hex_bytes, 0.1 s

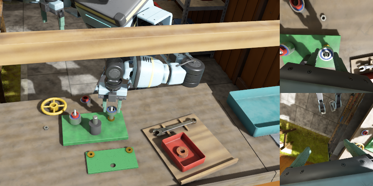R -335 725 1349, 0 100 0, 78 0 -63, 110. L -32 900 986, -1 100 0, 100 1 2, 46. Base. Camera 1848, 6 63 77, 100 -10 0

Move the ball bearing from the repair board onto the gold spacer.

80080080080080080000080380281A800800800AB7800800800
